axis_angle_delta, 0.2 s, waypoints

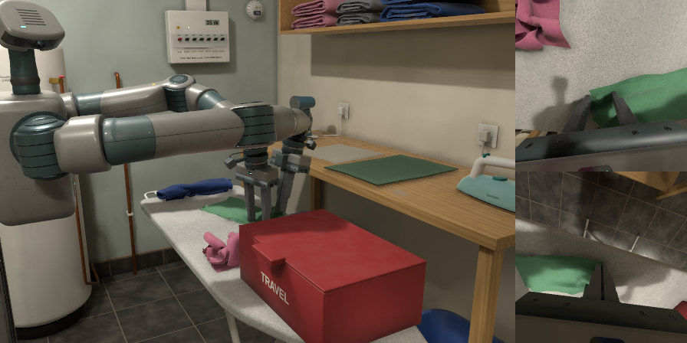R 687 -137 917, -22 0 -97, 15 -99 -3, 3. L 606 -149 895, 7 7 -100, -29 96 4, 51. Base. Camera 38 -1261 1369, 44 86 -25, 89 -46 -2

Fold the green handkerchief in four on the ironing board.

right position: 0.0 0.0 0.0; gripper: 0.4
left position: -0.1 0.3 -0.3; rotation: 0.96 -0.29 -0.01 0.6; gripper: 4.8
base: 0.0 0.0 0.0
